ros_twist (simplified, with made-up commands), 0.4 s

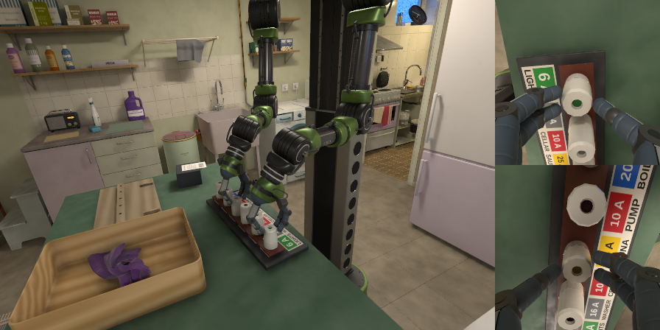R 481 35 97, -1 -1 -100, -100 -8 1, 36, tips 0 -27 145, 12 25 146, -12 26 146. L 511 236 96, -1 -1 -100, 95 -32 -1, 36, tips 0 27 145, 12 -26 146, -12 -26 146. Base. Camera 902 686 529, -55 -74 -38, -78 62 -7

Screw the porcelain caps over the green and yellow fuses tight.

right_twist: {linear: {x: 0.000, y: -0.001, z: -0.004}, angular: {x: -0.01, y: -0.01, z: -0.14}}
right_gripper: {position: 0.026}
right_thumb: {thumb_x: 0.000, thumb_y: 0.010, thumb_z: 0.001}
right_index: {index_x: 0.000, index_y: -0.016, index_z: 0.000}
right_middle: {middle_x: 0.000, middle_y: -0.008, middle_z: 0.003}
left_twist: {linear: {x: 0.000, y: 0.002, z: -0.004}, angular: {x: 0.02, y: -0.01, z: -0.07}}
left_gripper: {position: 0.016}
left_thumb: {thumb_x: 0.000, thumb_y: -0.012, thumb_z: 0.000}
left_index: {index_x: 0.000, index_y: 0.014, index_z: 0.000}
left_middle: {middle_x: 0.000, middle_y: 0.013, middle_z: 0.000}
cmd_vel: {linear: {x: 0.000, y: 0.000}, angular: {z: 0.000}}
